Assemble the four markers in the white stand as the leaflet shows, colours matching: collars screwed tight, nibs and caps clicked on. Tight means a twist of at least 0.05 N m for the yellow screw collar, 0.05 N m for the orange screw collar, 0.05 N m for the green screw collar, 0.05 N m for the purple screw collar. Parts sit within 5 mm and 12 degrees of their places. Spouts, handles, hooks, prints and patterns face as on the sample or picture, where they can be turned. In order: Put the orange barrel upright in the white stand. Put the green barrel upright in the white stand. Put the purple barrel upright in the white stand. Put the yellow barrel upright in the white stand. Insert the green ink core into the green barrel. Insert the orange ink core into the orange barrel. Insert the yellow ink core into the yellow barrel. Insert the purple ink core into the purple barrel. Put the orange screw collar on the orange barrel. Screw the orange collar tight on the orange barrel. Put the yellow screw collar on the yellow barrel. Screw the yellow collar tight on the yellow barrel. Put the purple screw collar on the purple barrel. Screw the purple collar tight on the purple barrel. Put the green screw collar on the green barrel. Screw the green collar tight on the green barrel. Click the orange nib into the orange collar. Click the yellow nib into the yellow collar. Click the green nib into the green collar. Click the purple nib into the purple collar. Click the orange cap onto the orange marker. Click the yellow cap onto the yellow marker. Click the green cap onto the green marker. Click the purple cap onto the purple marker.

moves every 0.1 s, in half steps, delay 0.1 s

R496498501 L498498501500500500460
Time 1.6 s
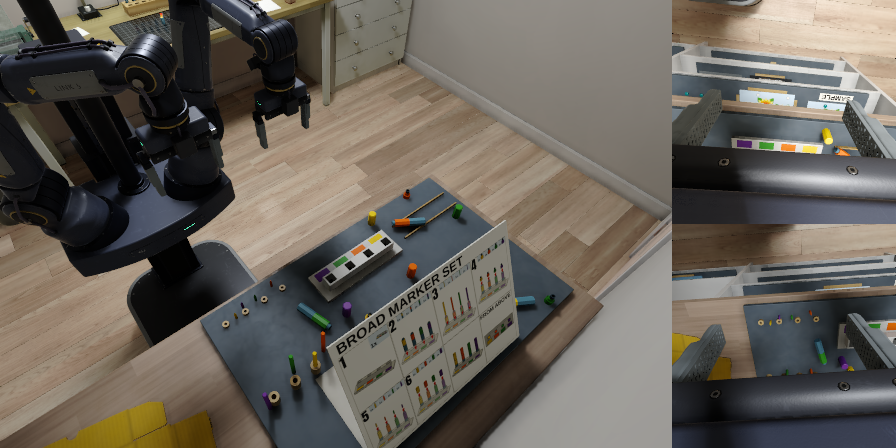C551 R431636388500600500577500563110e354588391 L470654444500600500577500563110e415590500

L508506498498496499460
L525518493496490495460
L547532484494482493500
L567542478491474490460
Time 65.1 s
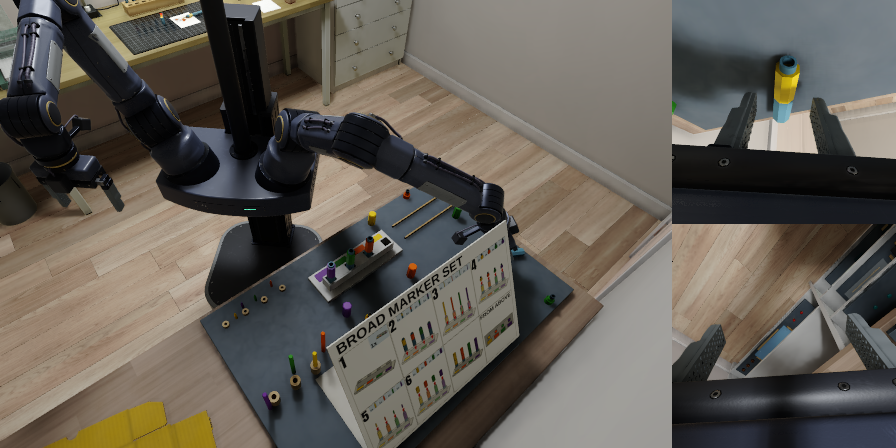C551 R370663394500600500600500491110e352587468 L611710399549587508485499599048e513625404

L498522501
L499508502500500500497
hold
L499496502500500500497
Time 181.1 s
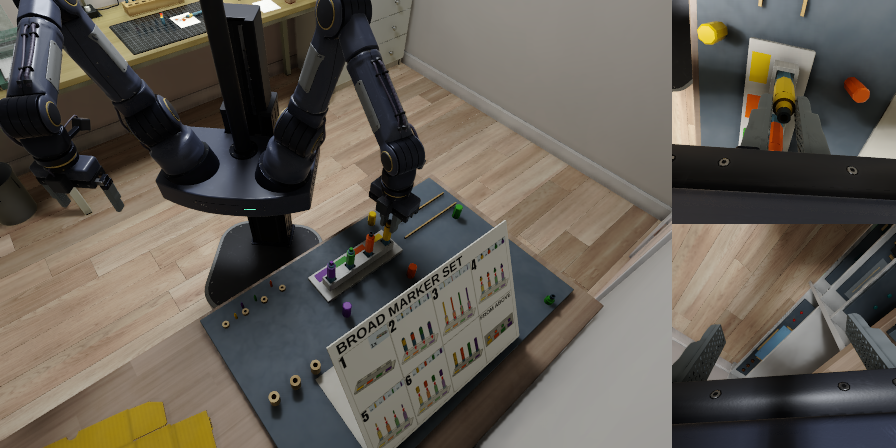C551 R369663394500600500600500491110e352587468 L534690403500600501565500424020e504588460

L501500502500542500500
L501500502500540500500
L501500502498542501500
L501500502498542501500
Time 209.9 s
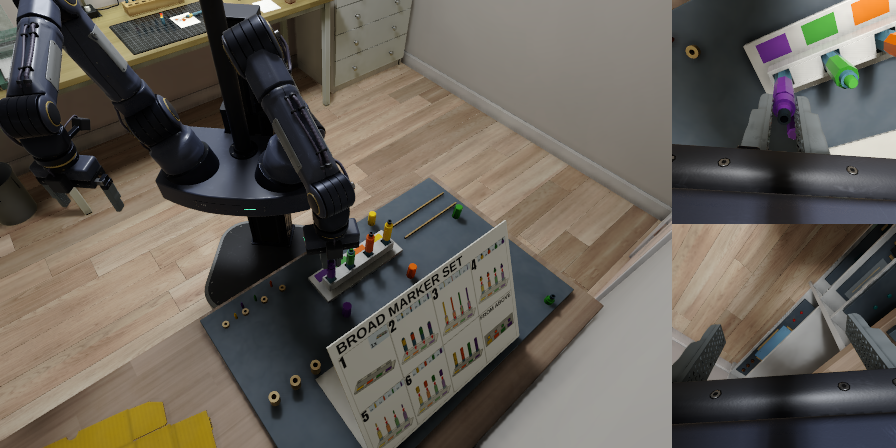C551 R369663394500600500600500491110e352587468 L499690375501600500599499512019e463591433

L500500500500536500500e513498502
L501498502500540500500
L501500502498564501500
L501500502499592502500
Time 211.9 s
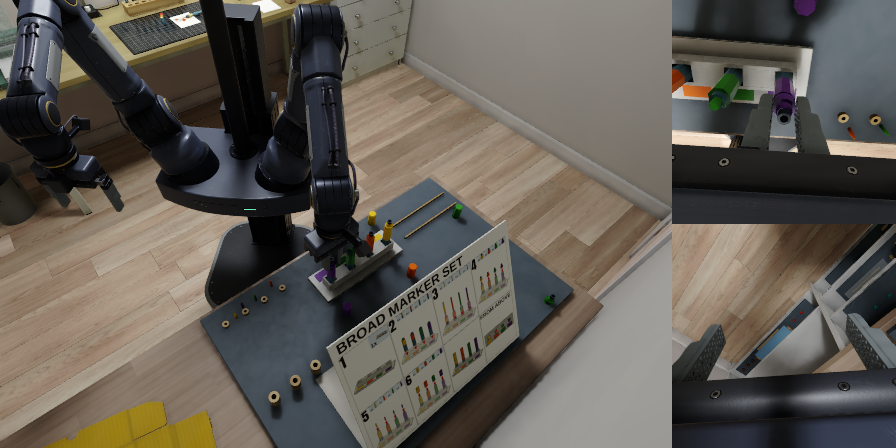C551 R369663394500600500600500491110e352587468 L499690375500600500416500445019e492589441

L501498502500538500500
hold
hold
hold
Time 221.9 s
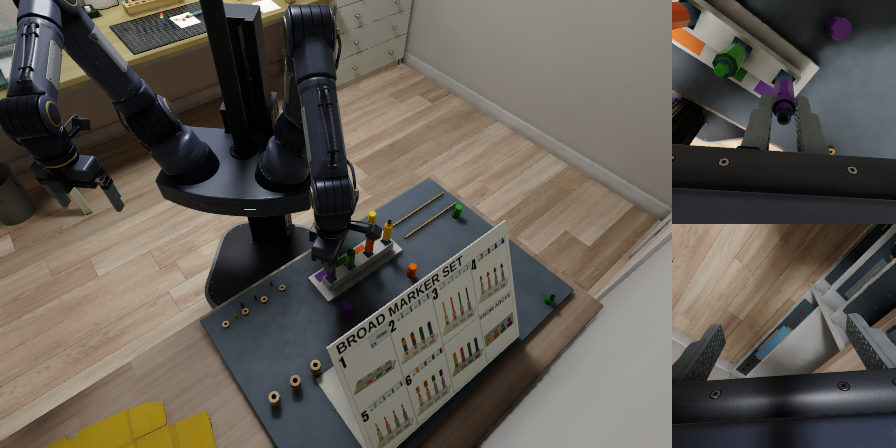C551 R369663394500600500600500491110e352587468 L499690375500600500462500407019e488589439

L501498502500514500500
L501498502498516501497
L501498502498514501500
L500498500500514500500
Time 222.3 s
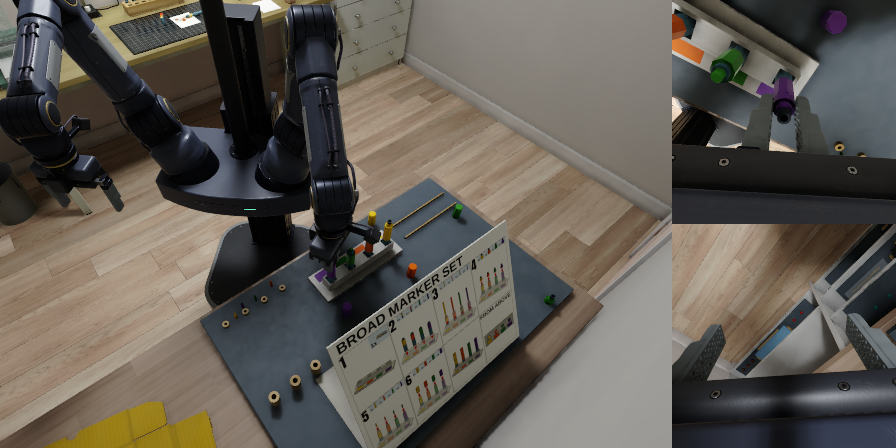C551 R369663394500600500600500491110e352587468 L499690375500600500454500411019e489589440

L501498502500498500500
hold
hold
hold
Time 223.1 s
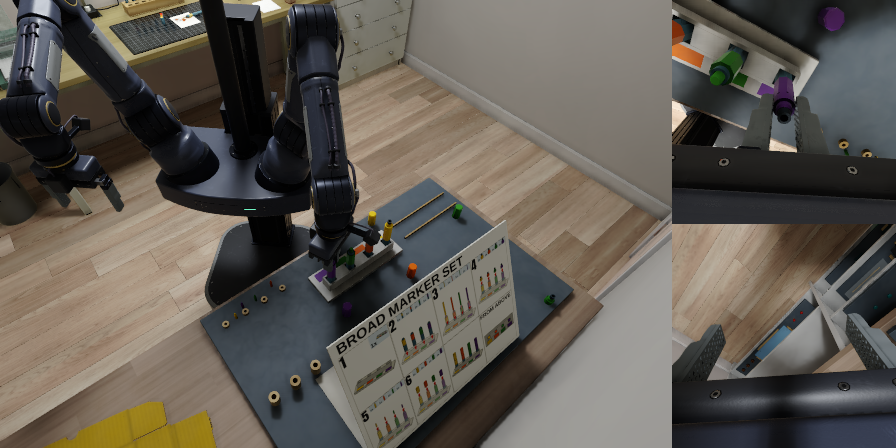C551 R369663394500600500600500491110e352587468 L499690375499600500450500414019e489589440

hold
hold
L501498502500502500513
hold
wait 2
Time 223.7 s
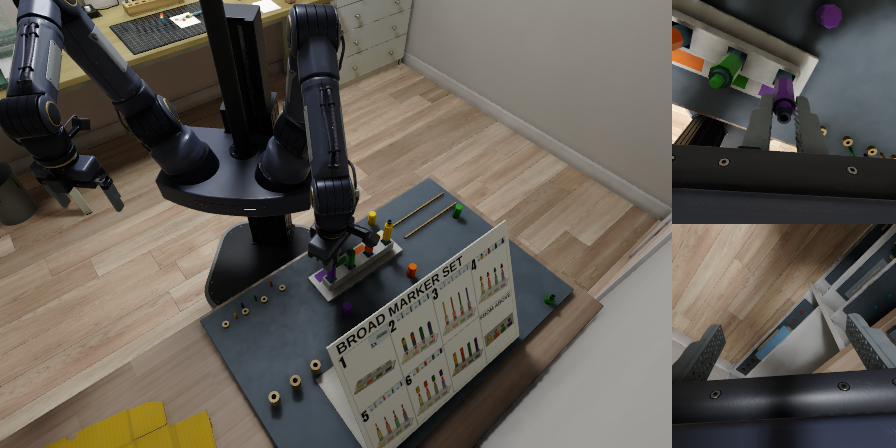C551 R369663394500600500600500491110e352587468 L499690375499600500447500415019e489589440

hold
hold
L499488502
L499466502
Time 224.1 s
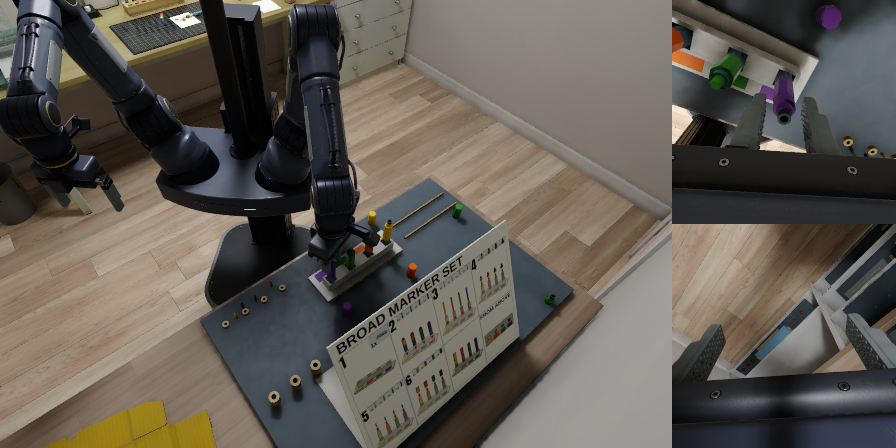C551 R369663394500600500600500491110e352587468 L499690375499600500446500416032e490589440

L514448506501488502500
L541440511501468504500
L566458518503448510500
L584492523503436512500
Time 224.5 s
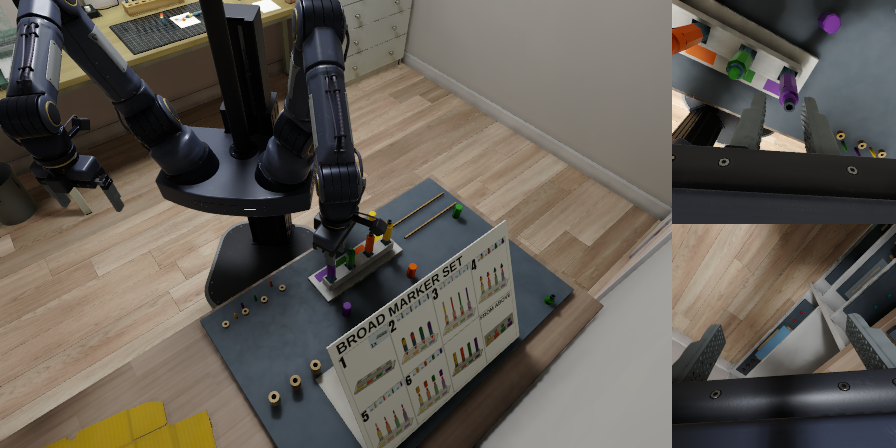C551 R369663394500600500600500491110e352587468 L504680376497600500459499409032e494588446

L592518523504428513500
L596524522502426514500e508510469
L597524519500424513500e508514464
L599524517497426511500e515518460
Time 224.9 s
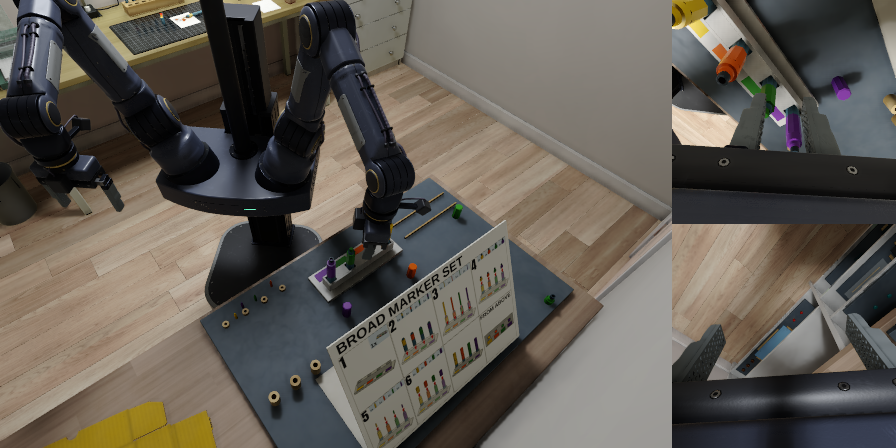C551 R369663393500600500600500491110e352587468 L524683380487599498511500401032e496590441

L603524511495426512500
L606524507493426512500
L604524501493430510500
L605522496492432509500
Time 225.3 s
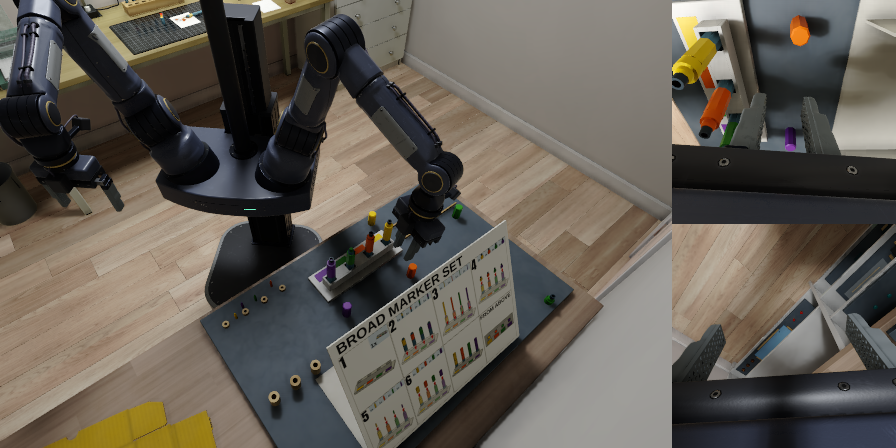C551 R370663394500600500600500491110e352587468 L545688382482597486560500420032e502595431

L608520493490432507500
L610520491489436505500e543546456
L609520487488438503500e544550458
L609518481490440501500e546554464
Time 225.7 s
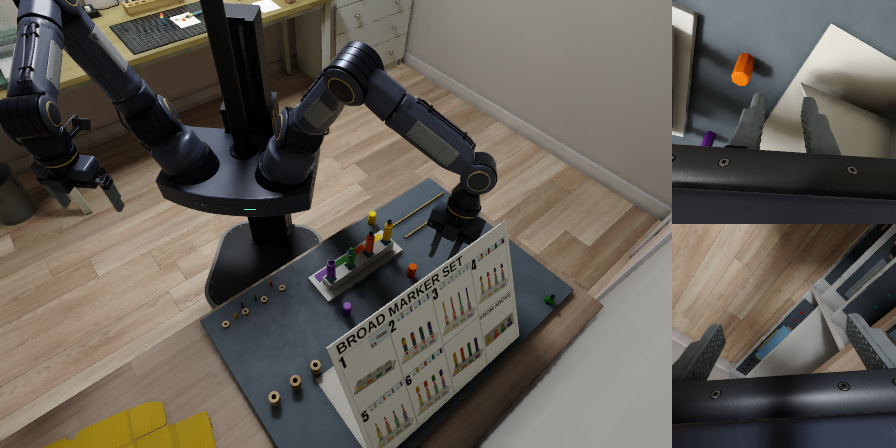C551 R370663394500600500600500491110e352587468 L568693380486595472590501457032e512605422

L610516478490440501500e547556469
L610516476490442501500e548560473
L607516475487446500500e548562478
L609516472489446497500
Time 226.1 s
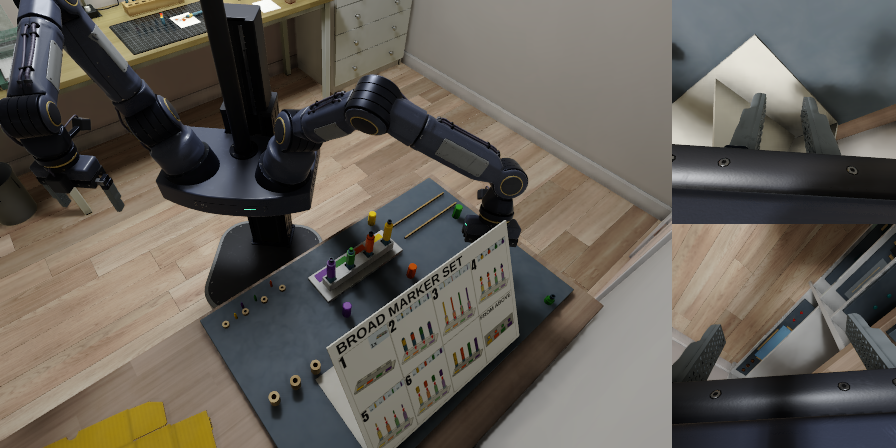C551 R370663394500600500600500491110e352587468 L592697375499593462600501499032e523618416

L609514472489446497500
L611514474488444495500
L606514477490446495500
L603512476492448494500
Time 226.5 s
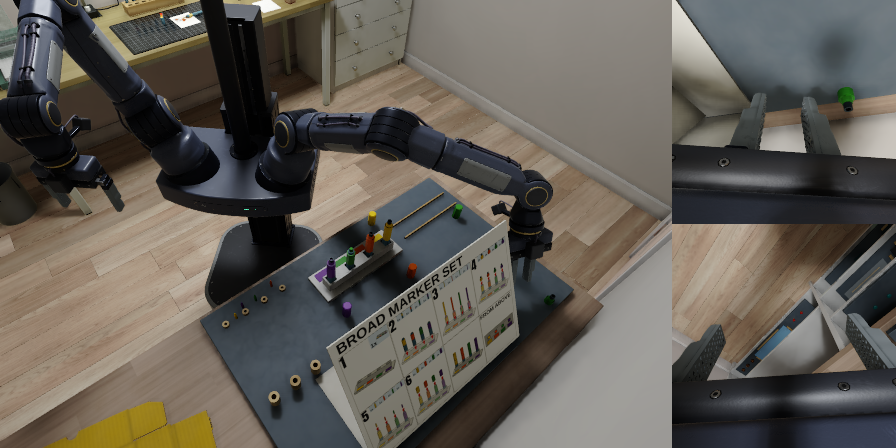C551 R370663394500600500600500491110e352587468 L615701369516590459593500537032e533633414

L589510478492456494500
L566506485494468493500
L537502491496480495500
L513498496
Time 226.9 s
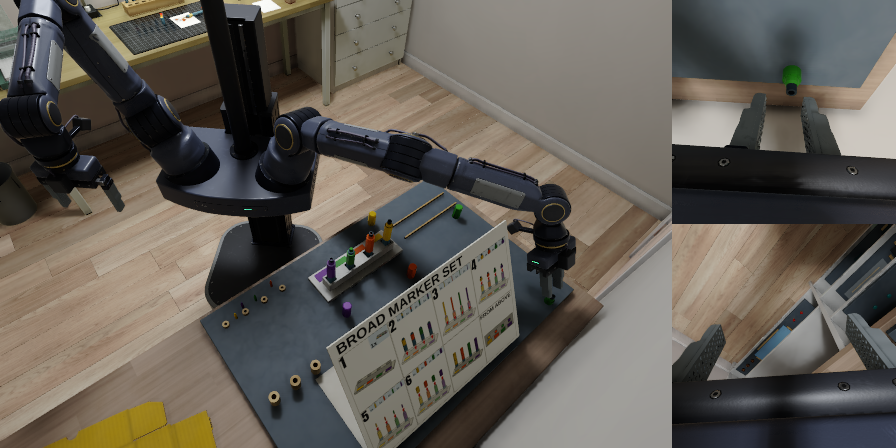C551 R370663394500600500600500491110e352587468 L631704366529587461580500560032e540645415

hold
hold
L498496501
hold
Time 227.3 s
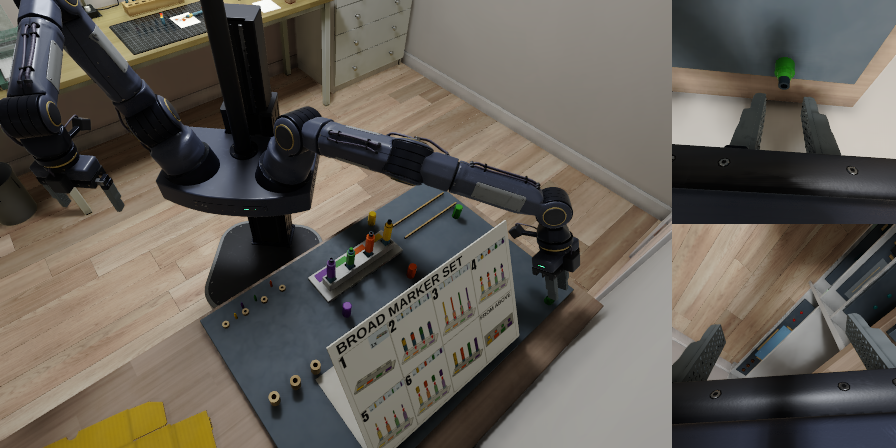C551 R370663394500600500600500491110e352587468 L633704365532587462577500563032e541648416

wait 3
L496496501
hold
hold
L499496502
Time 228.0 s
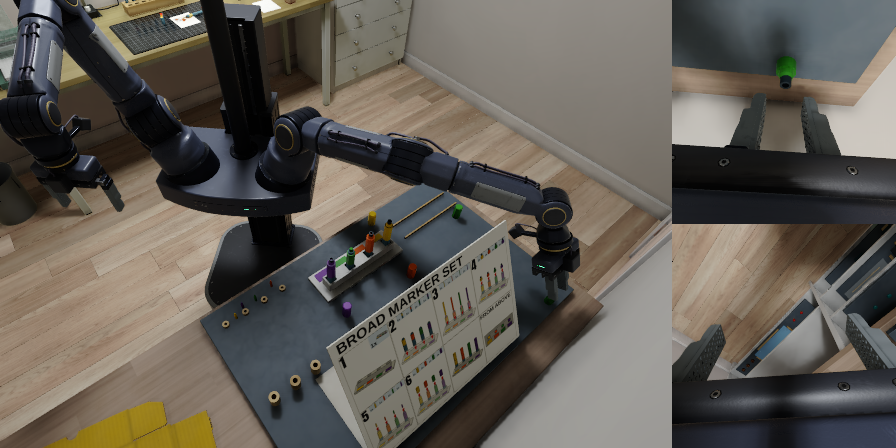C551 R370663394500600500600500491110e352587468 L633704365532587462577500563032e541647416

hold
L499498502
L499510502
L499524502
L497536503
L497538503
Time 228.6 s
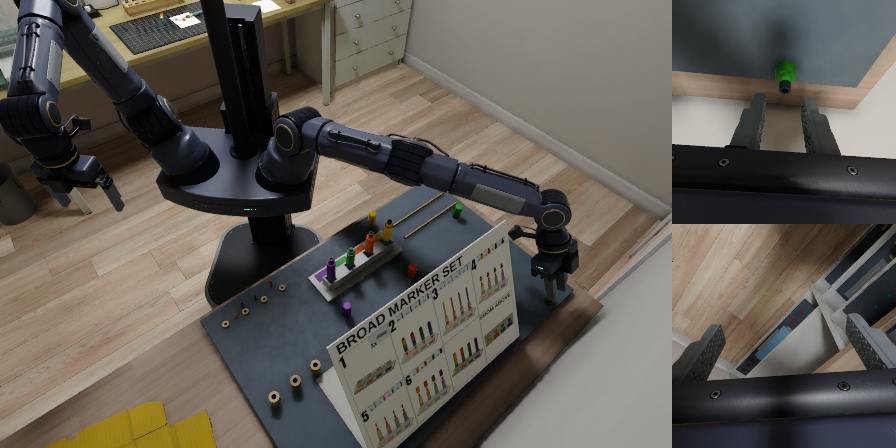C551 R370663394500600500600500491110e352587468 L633706365532587462577500563032e541648416

L497532503
L499522502
hold
hold
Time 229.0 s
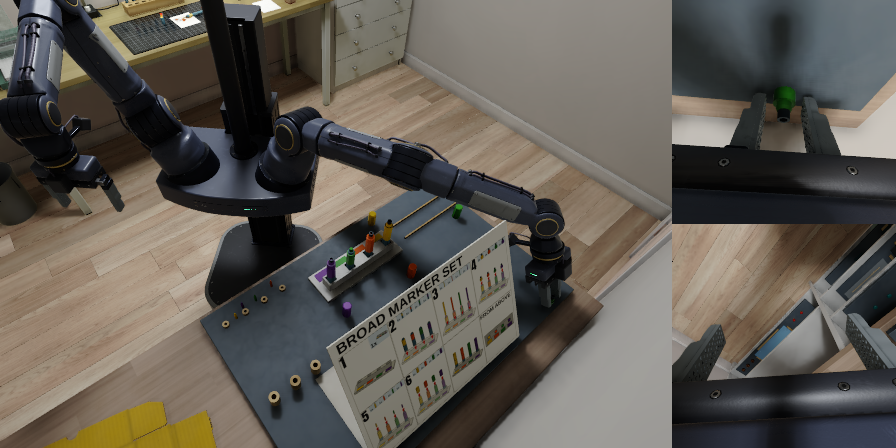C551 R370663394500600500600500491110e352587468 L633713365532587462577500563032e541651415

hold
L499498502500500500497
hold
hold
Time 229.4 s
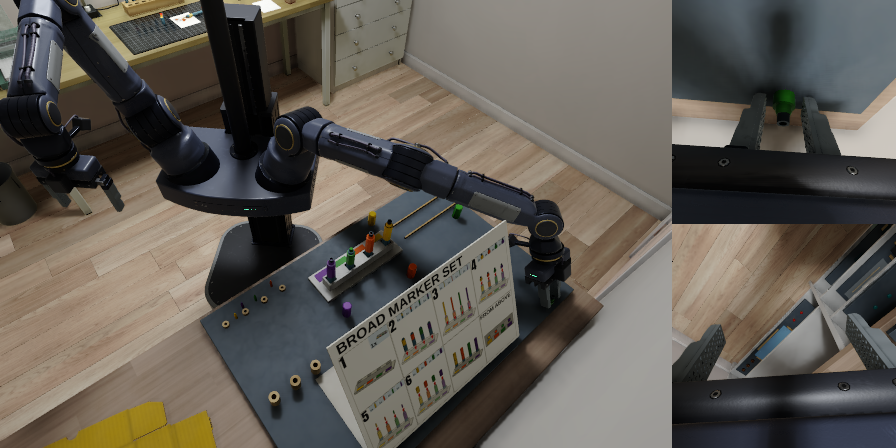C551 R370663394500600500600500491110e352587468 L633714365532587462577500563032e541651415

hold
hold
L498496501500500500497
hold
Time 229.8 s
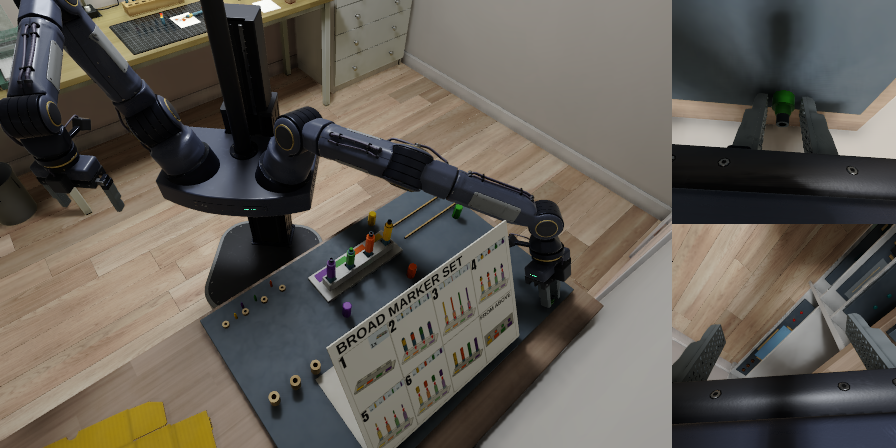C551 R370663394500600500600500491110e352587468 L633714365532587462577500563026e541651415

L499498502500500500497
hold
L497496503498500501497
hold
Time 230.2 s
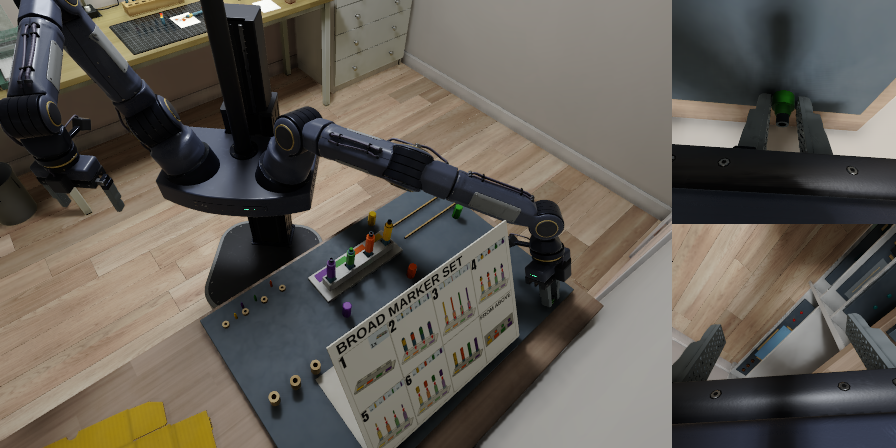C551 R370663394500600500600500491110e352587468 L633714365531587462577500563020e542651415

L498496501500500500497
hold
hold
hold
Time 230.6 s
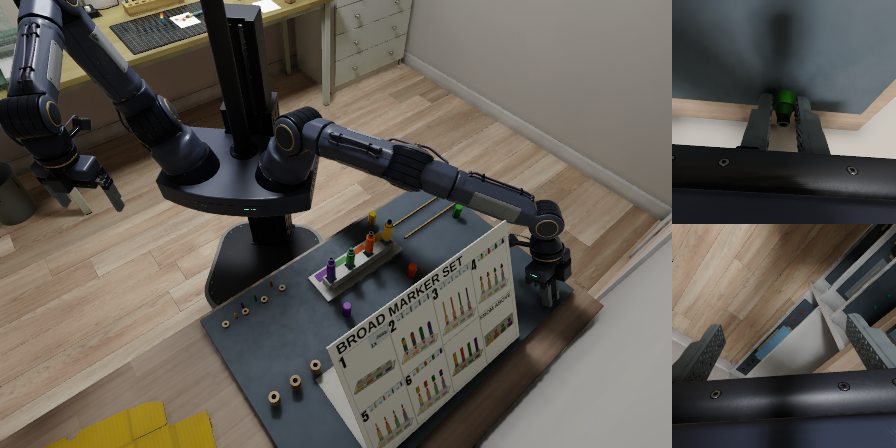C551 R370663394500600500600500491110e352587468 L633714365531587462577500563020e542651415

hold
L493474504
L488452508499498498500e479464485
L465446516499496498500
L441458528500492500500
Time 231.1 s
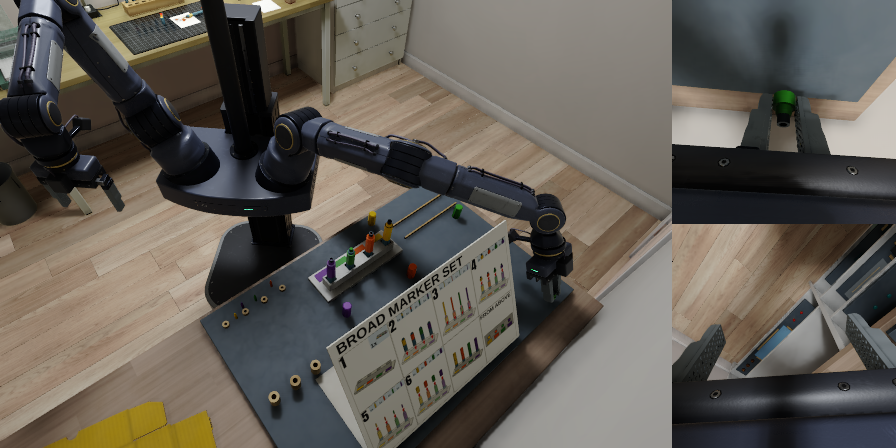C551 R370663394500600500600500491110e352587468 L630707366532587462576500564020e537644412

L421464538500490500500
L410466543500488500500
L405470546501488502500
L401468548501488502500e415410510
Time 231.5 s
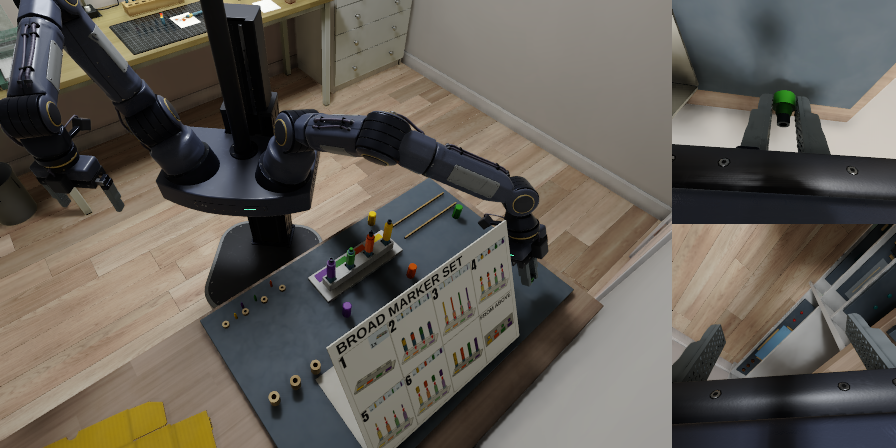C551 R370663394500600500600500491110e352587468 L612700375535586464571500570020e520622411

L399470548502488499500
L401470548502488499500
L400468550501486502500
L404468549501486502500e418438541
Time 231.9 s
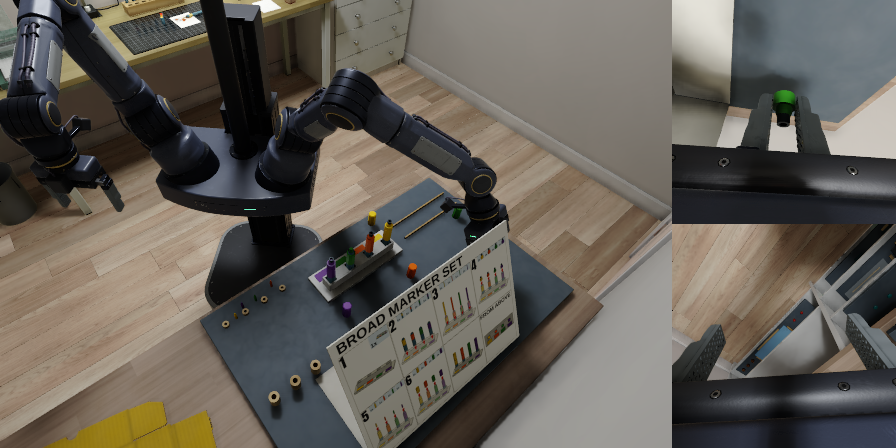C551 R370663394500600500600500491110e352587468 L592694385538587468565500576020e503604417

L401468546500488500500e411446538
L400466544502488499500e404454536
L400464542502486499500e394464531
L401462537500484500500e381480520
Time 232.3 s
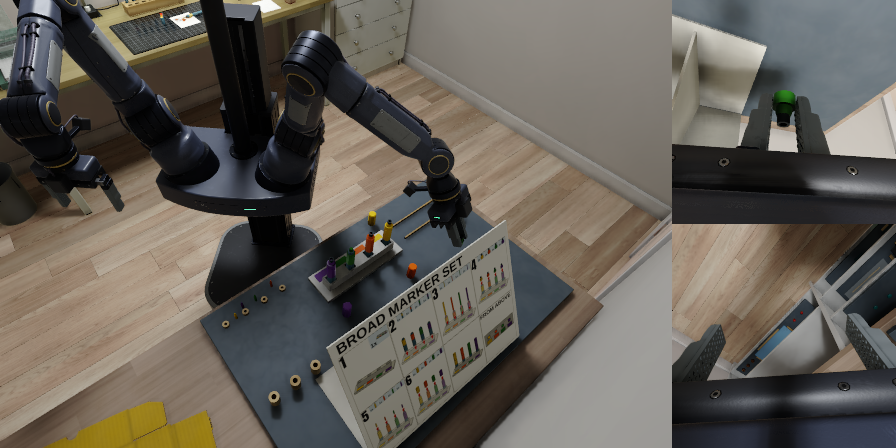C551 R370663394500600500600500491110e352587468 L571688394541587472557500582020e484594426

L400458529500482500500
L398454523500482500500
L401452512502480499500
L403448503500480500500
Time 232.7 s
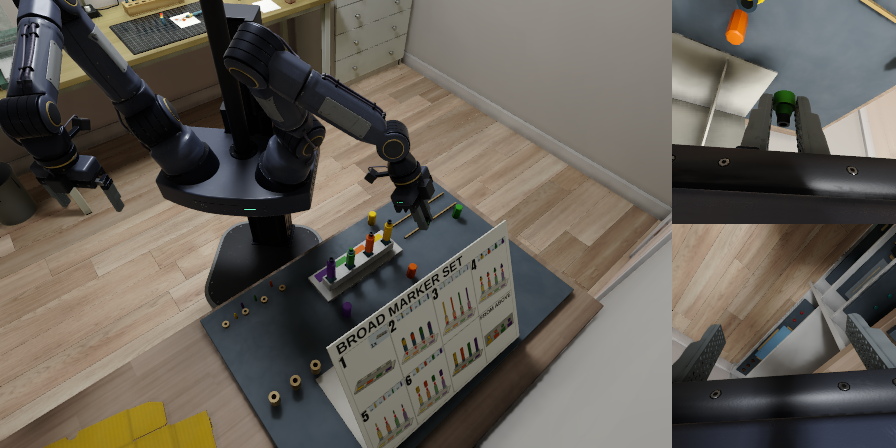C551 R369663394500600500600500491110e352587468 L550679399544587477546500589020e455596427

L406446492500478500500
L407444481500478500500
L410442470502476499500e393584490
L415442458500474500500e415582487
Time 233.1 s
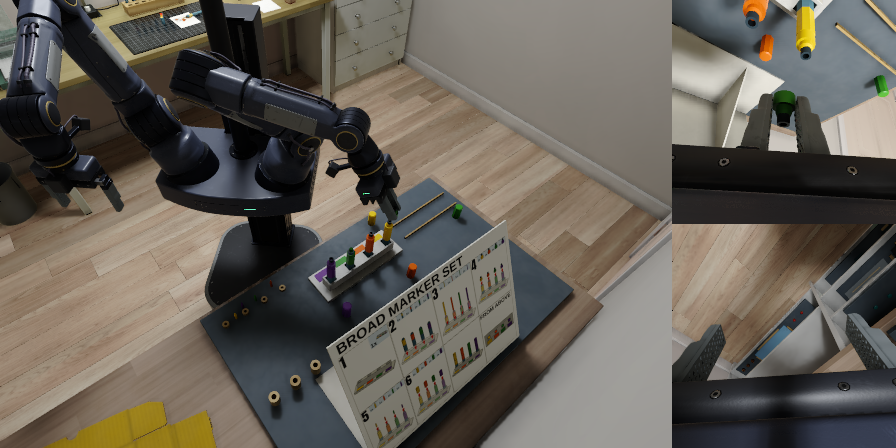C551 R369663394500600500600500491110e352587468 L530668396547587484532500595020e428611427

L422460454500474500500e438572487
L424488453501476502500e449568488
L439518462501482502500
L459542474500488500500
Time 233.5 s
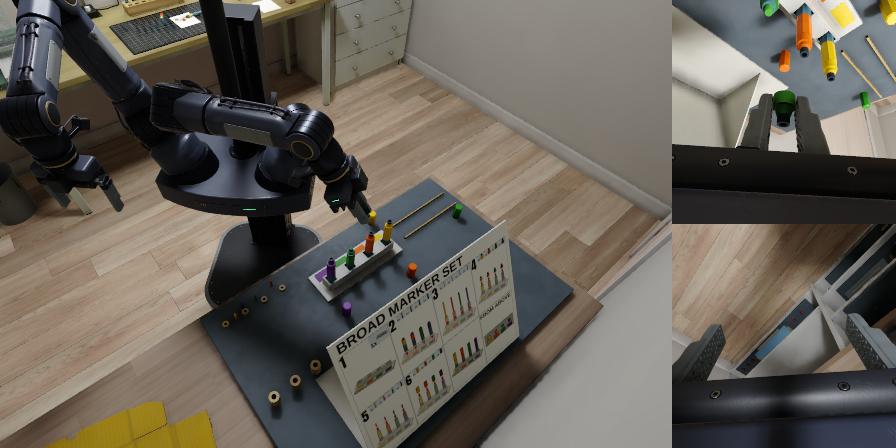C551 R369663394500600500600500491110e352587468 L515665387549587492516500599020e417625425

L477558486500492500500
L488564493
L493562496500498500500e489532491
L498552501e491528490
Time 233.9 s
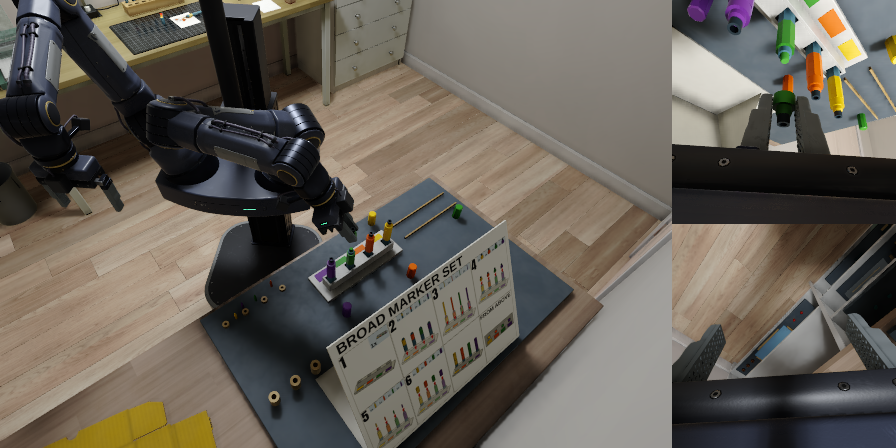C551 R369663394500600500600500491110e352587468 L511678384549587494512500599020e413632424

L501534502
L502516501
hold
L501498502
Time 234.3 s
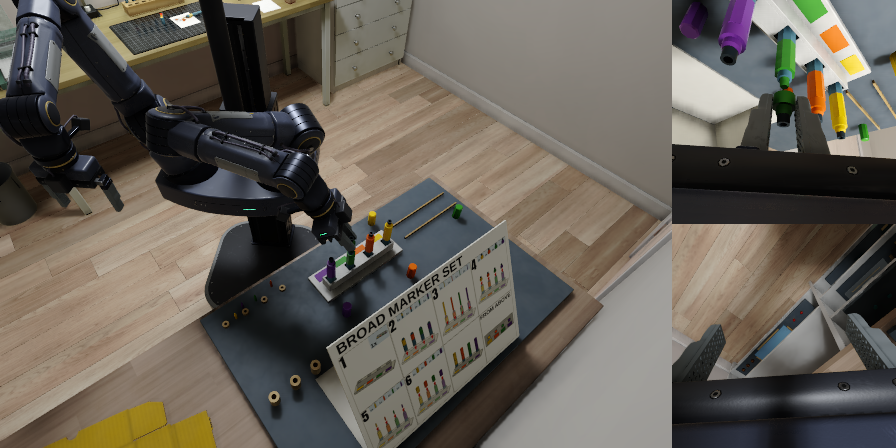C551 R369663394500600500600500491110e352587468 L511683384549587494512500599020e413635423

hold
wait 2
L504500501
hold
hold
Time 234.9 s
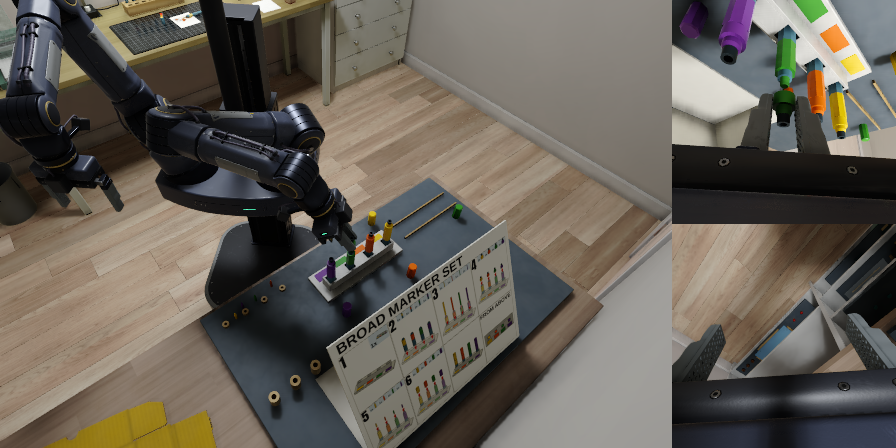C551 R369663394500600500600500491110e352587468 L511683384549587494512500599020e413634423

hold
L501500502
L501504502
L501506502
L501508502
L501508502
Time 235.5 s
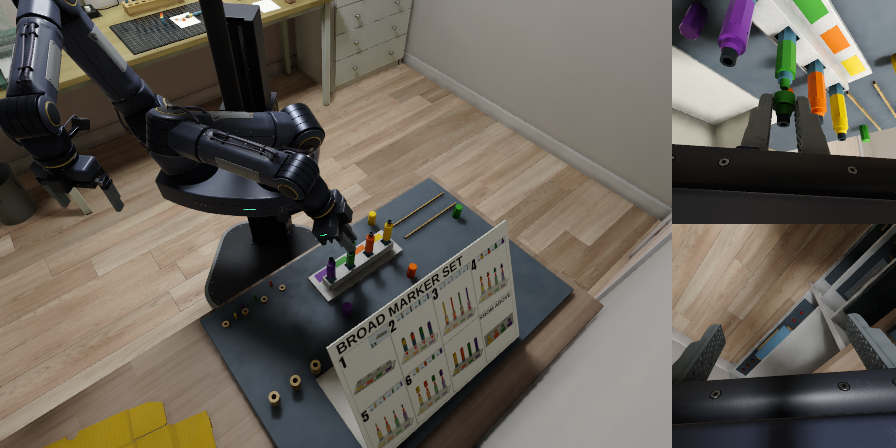C551 R369663394500600500600500491110e352587468 L511684384549587494512500599020e413635423

L501508502501500502500
L501506502
L502506501
L502508501
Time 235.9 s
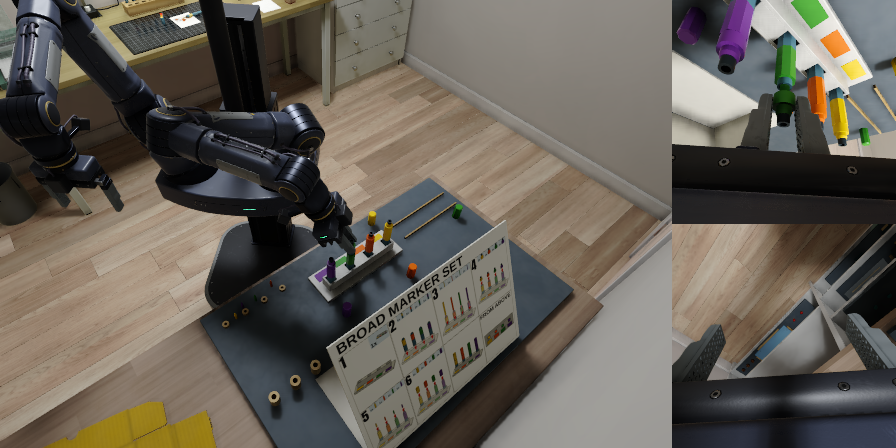C551 R369663394500600500600500491110e352587468 L511685384549587495512500599020e413635422

L501508502
L501506502
L501504502
L501504502
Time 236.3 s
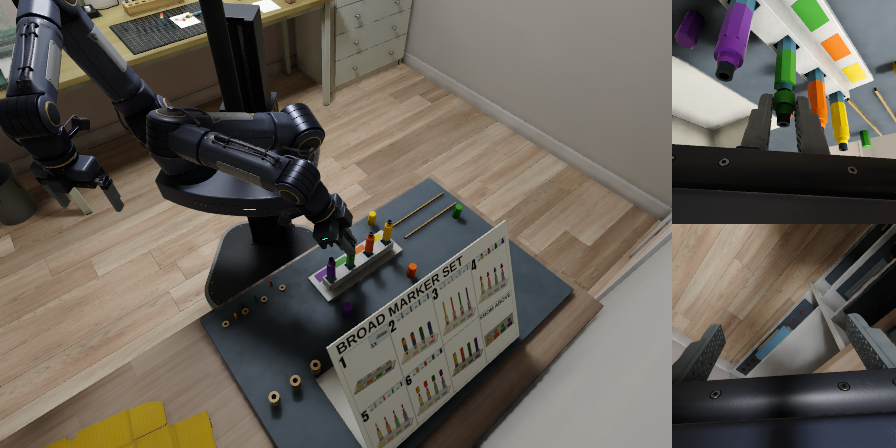C551 R369663394500600500600500491110e352587468 L511687384549587495512500599020e413635422

L501504502
hold
L502502501
L502504501
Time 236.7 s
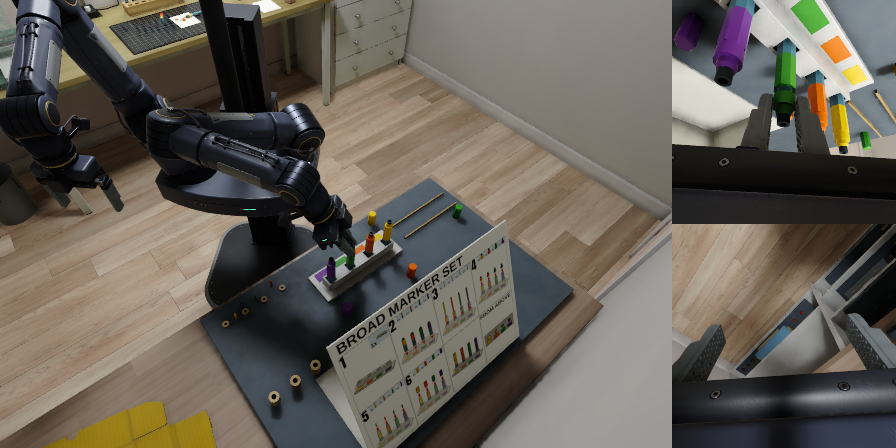C551 R369663394500600500600500491110e352587468 L511688384549587495512500599020e413635422

L501506502
L501506502
L501500502
hold
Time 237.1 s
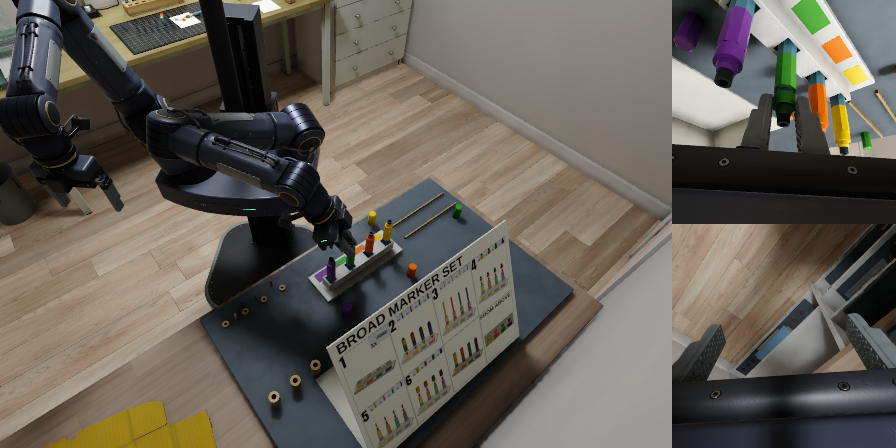C551 R369663394500600500600500491110e352587468 L511688384549587494512500599020e413636422

hold
hold
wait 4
L501496502
L501492502
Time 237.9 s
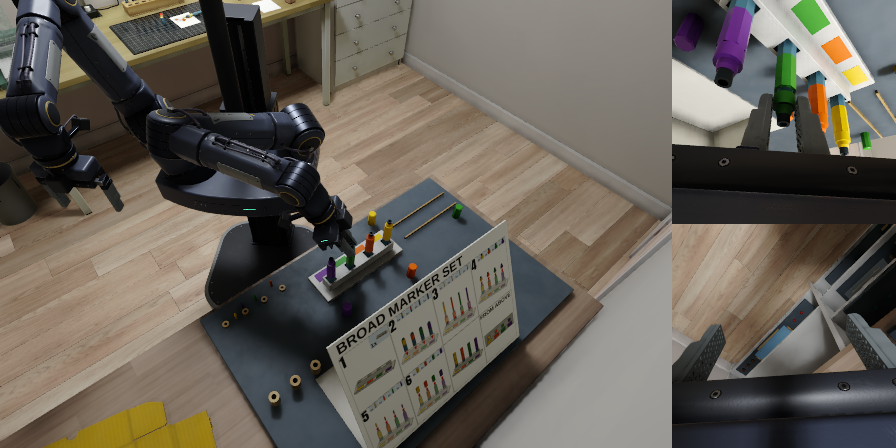C551 R369663394500600500600500491110e352587468 L511688384549587495512500599020e413635422

hold
hold
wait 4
L502502501
hold
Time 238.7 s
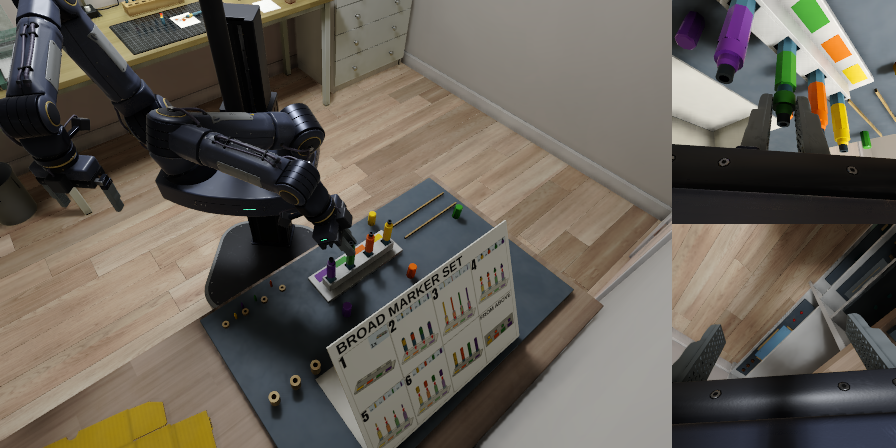C551 R369663394500600500600500491110e352587468 L511687384549587495512500599020e413635422

L501502504
L501502504
L501504502
L502504501
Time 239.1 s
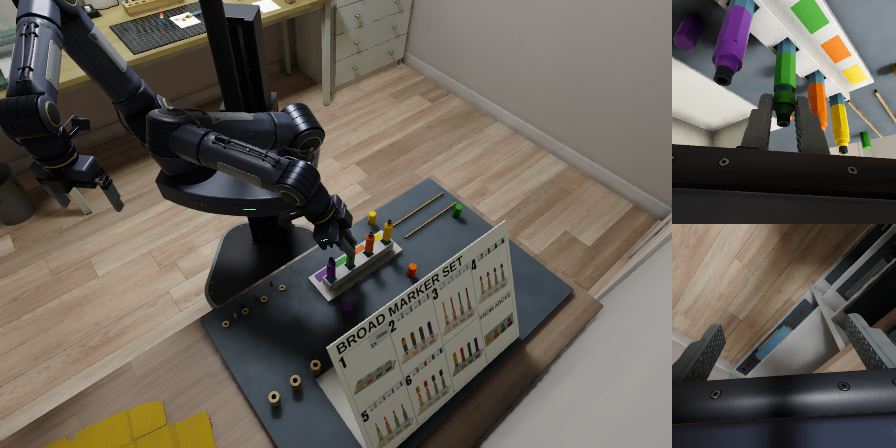C551 R369663394500600500600500491110e352587468 L511688384549587495512500599020e413635422

L501506502
L501508502
L501500502
hold
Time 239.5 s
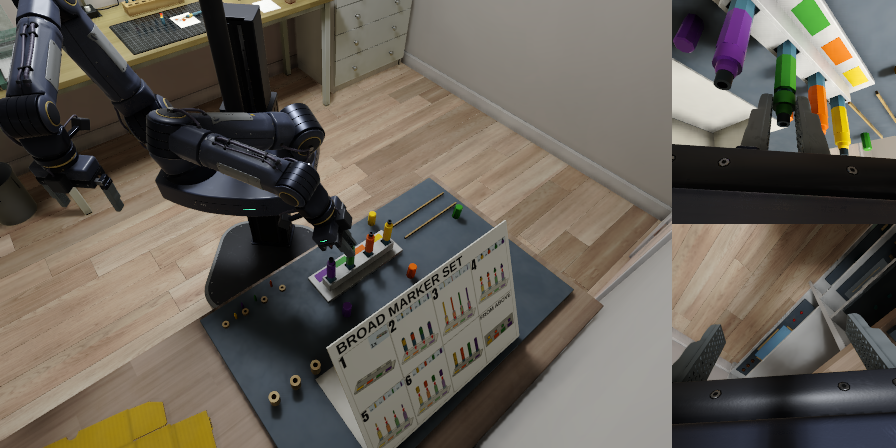C551 R369663394500600500600500491110e352587468 L511689384549587495512500599020e413635422

hold
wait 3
L501498502500500500511
hold
hold
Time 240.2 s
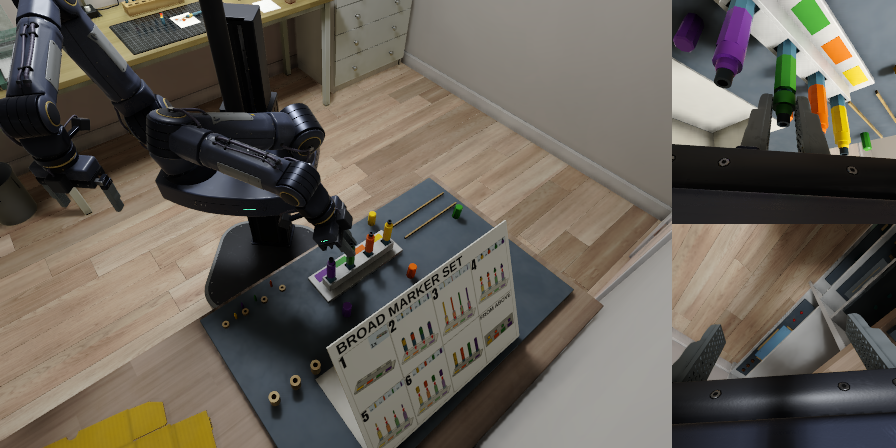C551 R369663394500600500600500491110e352587468 L511688384549587495512499599020e413635422

hold
hold
hold
L501500502499500502500
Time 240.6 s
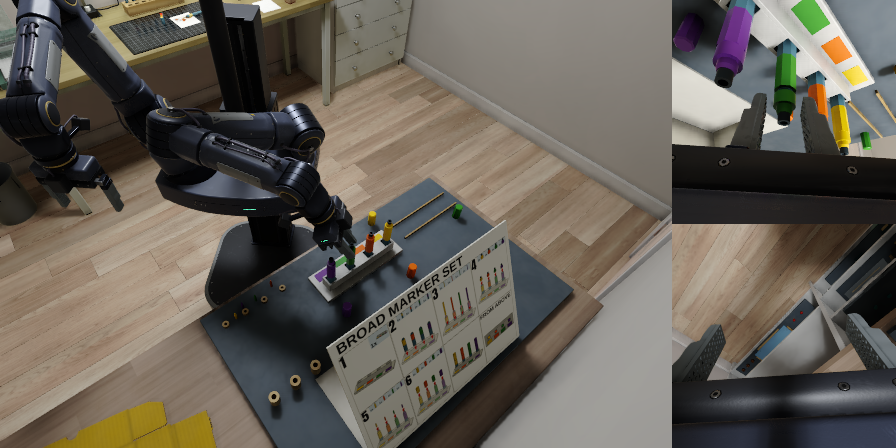C551 R369663394500600500600500491110e352587468 L511688384549587495512499599031e413635422

L501500502500500508500
L501500504502500514500
L502500501501500516500
L502500501501500518500
